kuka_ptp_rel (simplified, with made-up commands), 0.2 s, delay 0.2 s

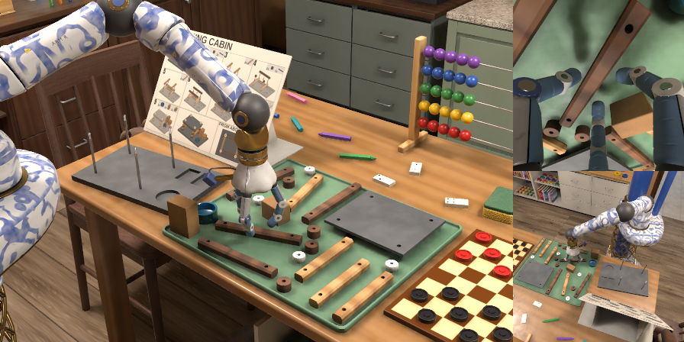R joints 32 65 -48 87 56 54 -99, 309 -464 35, -1 0 -100, 100 4 -1, 46, tips 0 -31 146, 27 16 147, -27 15 147. Torso joints 533. Base. Camera -806 -999 840, 79 37 -48, 41 -91 -4

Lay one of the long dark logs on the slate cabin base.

PTP_REL {A1 0.05, A2 0.08, A3 0.03, A4 -0.10, A5 -0.01, A6 0.00, A7 0.04}
GRIP(46.0)
